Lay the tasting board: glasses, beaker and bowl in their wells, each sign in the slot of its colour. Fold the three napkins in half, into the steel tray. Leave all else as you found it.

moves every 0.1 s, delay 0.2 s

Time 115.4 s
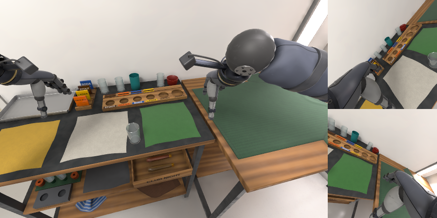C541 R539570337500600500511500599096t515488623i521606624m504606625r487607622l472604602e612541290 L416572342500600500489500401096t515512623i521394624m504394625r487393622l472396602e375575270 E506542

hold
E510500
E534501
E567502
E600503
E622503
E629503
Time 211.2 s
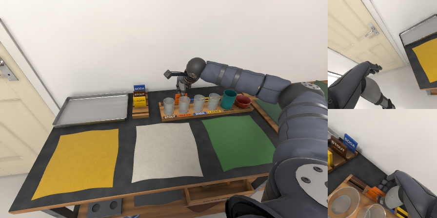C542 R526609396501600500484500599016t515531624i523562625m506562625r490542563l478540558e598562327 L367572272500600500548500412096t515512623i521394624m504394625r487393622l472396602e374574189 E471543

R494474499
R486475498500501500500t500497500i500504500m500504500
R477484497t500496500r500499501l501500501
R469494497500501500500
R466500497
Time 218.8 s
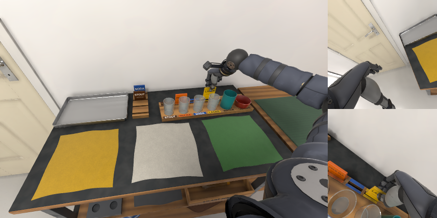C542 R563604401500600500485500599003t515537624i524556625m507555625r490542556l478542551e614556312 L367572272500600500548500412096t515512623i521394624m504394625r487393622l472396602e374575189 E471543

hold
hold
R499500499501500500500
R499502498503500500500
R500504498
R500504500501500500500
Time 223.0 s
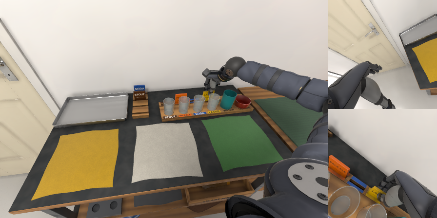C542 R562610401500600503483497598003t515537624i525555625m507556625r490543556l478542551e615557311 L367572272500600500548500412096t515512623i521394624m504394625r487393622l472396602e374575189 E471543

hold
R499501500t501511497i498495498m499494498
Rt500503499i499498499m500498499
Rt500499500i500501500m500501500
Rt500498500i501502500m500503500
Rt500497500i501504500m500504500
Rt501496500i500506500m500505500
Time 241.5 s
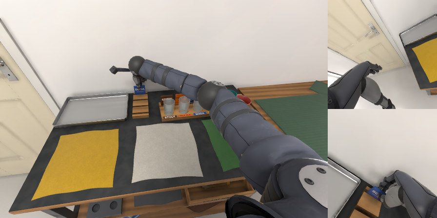C542 R471610414499599510488489599004t515537624i523556625m506556625r491540564l479539558e542569340 L367572272500600500548500412096t515512623i521394624m504394625r487393622l472396602e374575189 E471543

Rr500500497l500500498
Rr500500497l500500498
hold
Rt502516494r499501498l500501498
R500499500e501496501
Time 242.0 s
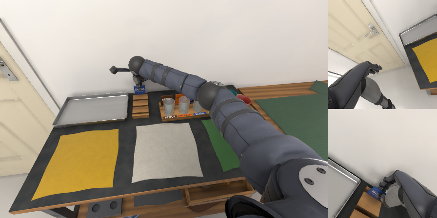C542 R471610414499599510488489599003t515537624i524555625m506555625r491540560l479540554e542569340 L367572272500600500548500412096t515512623i521394624m504394625r487393622l472396602e374574189 E471543

R501496499
R501493499r500501499l500501499
R500490499
R500489499
R501487499r500501499l500501499
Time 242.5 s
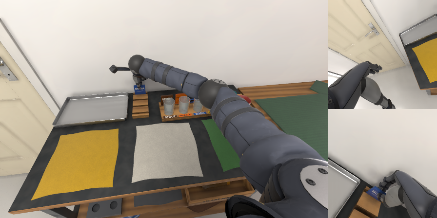C542 R471609414499599511488489599003t515537624i524555625m506555625r490541558l479541552e543567340 L367572272500600500548500412096t515512623i521394624m504394625r487393622l472396602e374574189 E471543

R501480499
R500468500
R501462501
R503462500499500500500
R512469499498499499500
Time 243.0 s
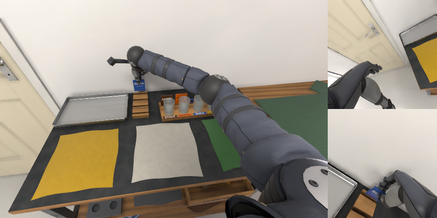C542 R471599414499599511488489599003t515537624i524555625m506555625r490542556l478542551e543563341 L367572272500600500548500412096t515512623i521394624m504394625r487393622l472396602e374574189 E471543

R524480496e521490503
R533491494498500500500e534496501
R537497493498500500500
R537500493498499500500
R536501493498499500500
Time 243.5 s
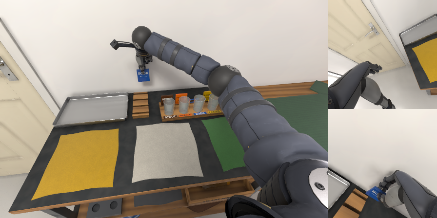C542 R480585412499600508487492599003t515537624i524555625m506555625r490542556l478542551e551557342 L367572272500600500548500412096t515512623i521394624m504394625r487393622l472396602e374574189 E471543

R536500492498499500500
R536500492498499499500
R537500493498500499500
R537501493498500500500
R536501492497499500500
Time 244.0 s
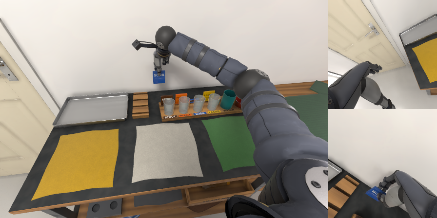C542 R500585408499600505486495599003t515537624i524555625m506555625r490542556l478542551e570559339 L367572272500600500548500412096t515512623i521394624m504394625r487393622l472396602e374574189 E471543

R536500493
R536500493498499499500
R536501492e529495486
R537500492498500500500
R537500492
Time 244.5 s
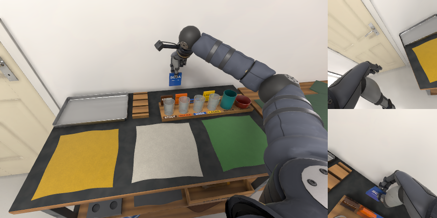C542 R520586404500600502485498599003t515537624i524555625m506555625r490542556l478542551e587560333 L367572272500600500548500412096t515512623i521394624m504394625r487393622l472396602e374574189 E471543

R536503493
R535506493
R528514494
R517526496
R507532498
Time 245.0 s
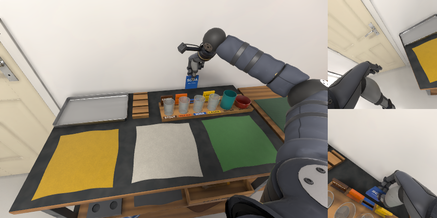C542 R540587399500600500485500599003t515537624i524555625m506555625r490542556l478542551e603558323 L367573272500600500548500412096t515512623i521394624m504394625r487393622l472396602e374575189 E471543

R503531500
R500525500
R500518500
R500511500
R500505500
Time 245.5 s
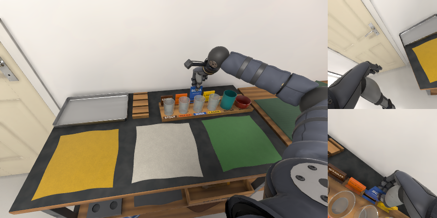C542 R544602398500600500485500599003t515537624i524555625m506555625r490542556l478542551e607560319 L367573272500600500548500412096t515512623i521394624m504394625r487393622l472396602e374575189 E471543

hold
hold
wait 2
R500500499501500500500
R499500499502499501500
R500501499
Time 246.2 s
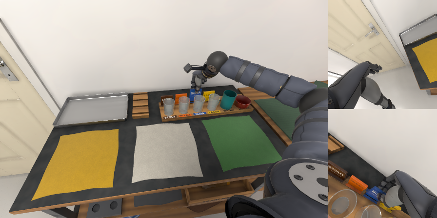C542 R544605398500600500485500599003t515537624i524555625m506555625r490542556l478542551e607561319 L367573272500600500548500412096t515512623i521394624m504394625r487393622l472396602e374575189 E471543

R500502499501500500500
R500504499
R500505500
R500504500
R500504500
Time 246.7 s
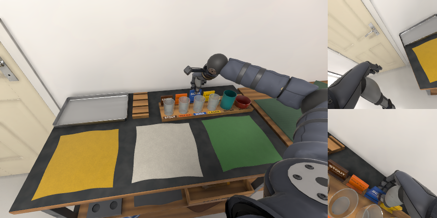C542 R544606398500600502484498599003t515537624i524555625m506555625r490542556l478542551e608561318 L367573272500600500548500412096t515512623i521394624m504394625r487393622l472396602e374575189 E471543

R500504500
R500503500
R500503500
R500504500
R500504500
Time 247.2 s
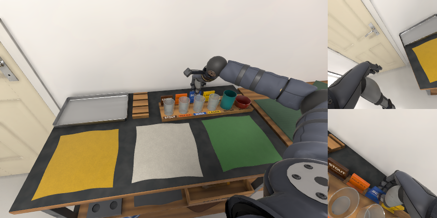C542 R544608398500600502484498599003t515537624i524555625m506555625r490542556l478542551e608561318 L367573272500600500548500412096t515512623i521394624m504394625r487393622l472396602e374575189 E471543

R500504500
R500504500
R500504499
R500503499
hold
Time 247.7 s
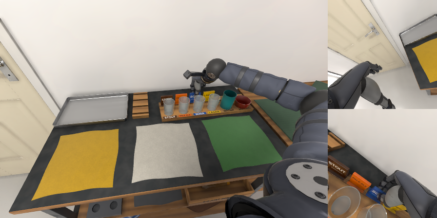C542 R544610398500600502484498599003t515537624i524555625m506555625r490542556l478542551e608562318 L367573272500600500548500412096t515512623i521394624m504394625r487393622l472396602e374575189 E471543

hold
R500500501
hold
R500501500
hold
R500500500
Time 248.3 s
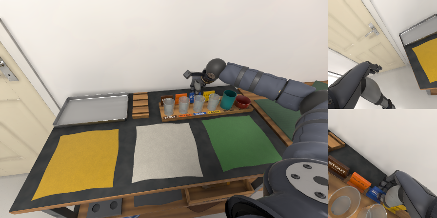C542 R544610398500600502484498599003t515537624i524555625m506555625r490542556l478542551e608562318 L367573272500600500548500412096t515512623i521394624m504394625r487393622l472396602e374575189 E471543

hold
hold
hold
Rt501515494m500493497r500501499
Rt501507498i499496499m500497499r500501500
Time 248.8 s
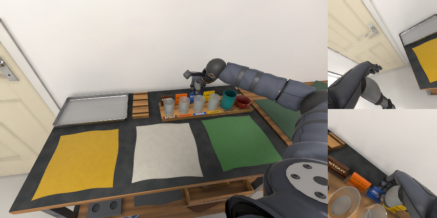C542 R544610398500600502484498599003t515537624i524555625m506555625r490542556l478542551e608562318 L367573272500600500548500412096t515512623i521394624m504394625r487393622l472396602e374575189 E471543

Rt500499500i500501500m499500500r500499500
Rt500498500i500502500m500502500r500499500
Rt500498500i500503500m500503500
Rt500497500i500504500m500504500
Rt500497500
Ri500503500m500503500r500499502l500498503
Ri500502500r500499506l500499503
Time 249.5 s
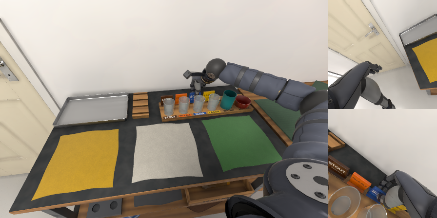C542 R544610398500600502484498599010t515534624i524559625m506559625r490542556l478542551e608562318 L367573272500600500548500412096t515512623i521394624m504394625r487393622l472396602e374575189 E471543

Rt500499500m500502500r500499505l500499503
Rm500501500l501498504
Rr499501504
Rl501499503
hold
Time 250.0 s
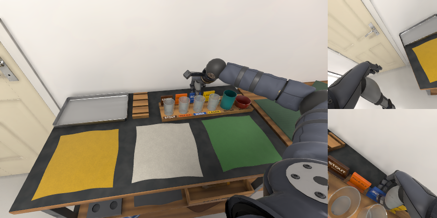C542 R544610398500600502484498599015t515532624i524562625m506562625r490540561l478540555e608562318 L367573272500600500548500412096t515512623i521394624m504394625r487393622l472396602e374575189 E471543

Rr500500502l500500502
hold
R500497500l500500502
R500494499r500499501
R500486499
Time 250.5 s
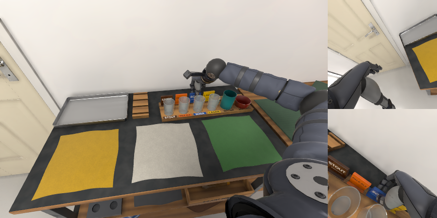C542 R544610398500600502484498599016t515532624i524562625m506562625r490541565l478539559e608562318 L367573272500600500548500412096t515512623i521394624m504394625r487393622l472396602e374575189 E471543

R501478500
R499472499
R495468495
R488472490
R481480483
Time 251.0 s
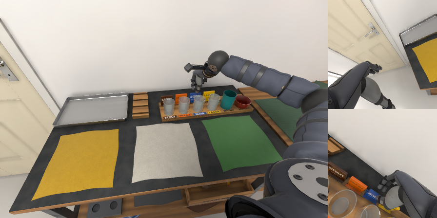C542 R544601398500600502484498599016t515532624i524562625m506562625r490540566l478539560e608560318 L367573272500600500548500412096t515512623i521394624m504394625r487393622l472396602e374575189 E471543

R476488478
R474494476
R474497476
R474497476
R475497477
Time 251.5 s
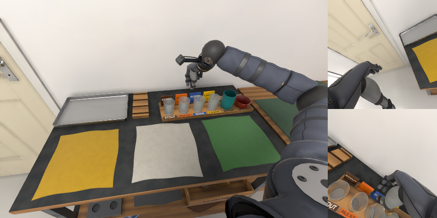C542 R534592389500600502484498599016t515532624i524562625m506562625r490540566l478539560e605560321 L367573272500600500548500412096t515512623i521394624m504394625r487393622l472396602e374575189 E471543

R478498480e490500508
R482498484
R487499488
R493500493
hold
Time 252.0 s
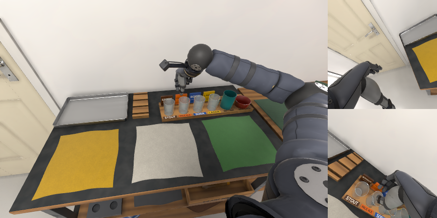C542 R521590377500600502484498599016t515532624i524562625m506562625r490540566l478539560e600561325 L367573272500600500548500412096t515512623i521394624m504394625r487393622l472396602e374575189 E471543

R500500500
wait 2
Rt500498501i500503501m500501500
Rt500488503i500515503m500508502r500500503l501499501
Rt500473502i499526502m500523503r499503528l501498516
Rt500464499i499536499m499530502r498531552l499512540
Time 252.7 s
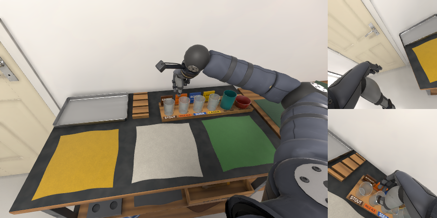C542 R519590376500600502484498599018t515530625i524564626m506563625r490540566l478539560e599561326 L367573272500600500548500412096t515512623i521394624m504394625r487393622l472396602e374575189 E471543

Rt500468496i497527497m498531499r496555550l494544546
Ri497518496m498520498r499556528l492565526
Ri498507498m499514498r499539505l492554503
Rm500507498r501519498l499524494
Rl500508496
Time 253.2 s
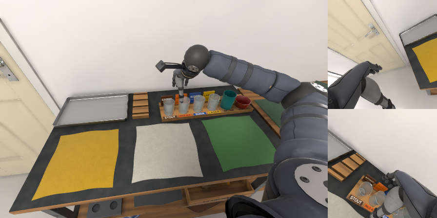C542 R519590376500600502484498599096t515490623i521604625m504601627r487593624l472589609e599561326 L367573272500600500548500412096t515512623i521394624m504394625r487393622l472396602e374575189 E471543

Rr500504499l501503498 B500500496
B500500482
B500500464
R502500500 L502500502 B500500451
L502499502 B500500449
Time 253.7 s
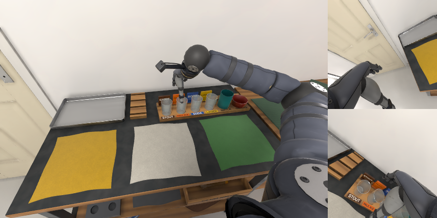C542 R520590376500600502484498599096t515488623i521606624m504606625r487607622l472602604e598561328 L367573272500600500548500412096t515512623i521394624m504394625r487393622l472396602e375575187 E471543

B500500458
B500500477
hold
R497499499 L498501498
hold
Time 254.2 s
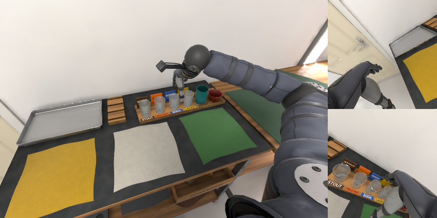C542 R520591376499600502484498599096t515488623i521606624m504606625r487607622l472602604e599561326 L367572273500600500548500412096t515512623i521394624m504394625r487393622l472396602e374575189 E471543

hold
L501499500
hold
R500500500
hold
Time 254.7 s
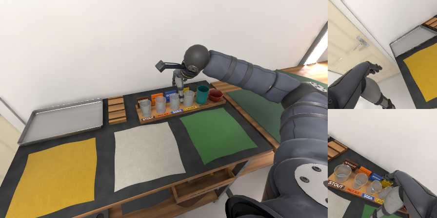C542 R519590376500600502484498599096t515488623i521606624m504606625r487607622l472602604e599561326 L367573272500600500548500412096t515512623i521394624m504394625r487393622l472396602e374575189 E471543

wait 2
E503500
E519501
E549503
E582506
E605508
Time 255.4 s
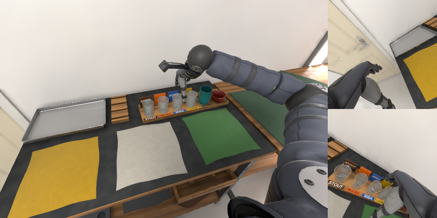C543 R525590375500600502488498599096t515488623i521606624m504606625r487607622l472602603e603561322 L369573278500600500544500410096t515512623i521394624m504394625r487393622l472396602e373575194 E474543

E609509
E593508
E561505
hold
hold
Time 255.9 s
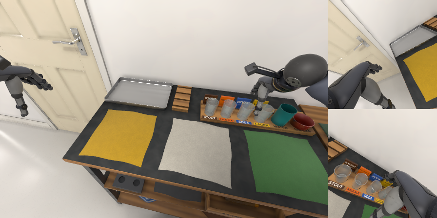C545 R594590346501600502538498592096t515488623i521606624m504606625r487607622l472603603e636560262 L410572338500600500494500400096t515512623i521394624m504394625r487393622l472396602e373574263 E503546

hold
hold
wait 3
R494501500t500504501i500499500m500498500r500499500l500498501 L502502500t500499500i500501500m500502500r500502500l500501501
R487502500t500515501i500490501m500489500r500490500l500492504 L504504501500501499500t500490501i500510501m500510500r500510500l500507504
R479503499500499501500t500517501i500487501m500487500r500488500l500490505 L507508502t500489501i500513501m500512500r500512500l500508504
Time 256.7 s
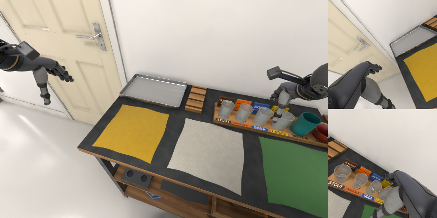C545 R602589339501600502545498589096t515488623i521606624m504606625r487607622l472603603e638560253 L418572344500600500487500401096t515512623i521394624m504394625r487393622l472396602e375574272 E507546

R473504499501498501500t500514500i500486500m500488500r500489500l500489504 L509511503500501499500t500485501i500514501m500512500r500512500l501508504
R467504499501498501500t500513500i500488500m500488500r500489500l500488502 L511513503500502499500t500487500i500512500m500512500r500512500l501509504
R464505499501498502500t500507500i500488500m500488500r500489500l500488501 L513513503500502498500t500488500i500511500m500512500r500512500l500508503
R461506499t500508500i500489500m500488500r500489500l500495500 L513514504500502498500t500488500i500511500m500512500r500512500l500510502
R461506499500498501500t500505500i500495500m500495500r500490500l500497500 L513515504500502498500t500496500i500501500m500501500r500506500l500508501
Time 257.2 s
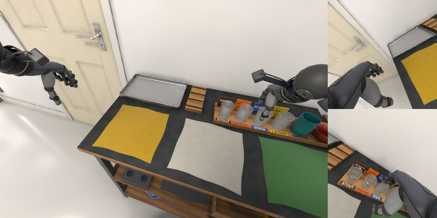C545 R590591339500600503543497590068t515507624i521589625m504591625r487592622l472587609e635563259 L422576345502600500485500401071t515496625i521411626m504409625r488409622l472406607e376577273 E507546

R461505499500498501500i500496500m500495500r500495500e485505525 L513515504500502498500t501484498i500507499m500503499r500505500l500507500
R461505499501498502500m499500500r500496500e484504524 L512514504501502499500t500497500i500503500m500504500r500503500
R461505499501498502500t501507500i500495500m500498500 L513514503501502499500t500494500i500505500m500504500l500503500
R462506499501498502500t500501500i500499500 L513514503500502498500t501483496i500512498m500508499
R462506499501498502500t501507500i500496500m500497500 L513514504500502498500t500503500i500499500m500502500
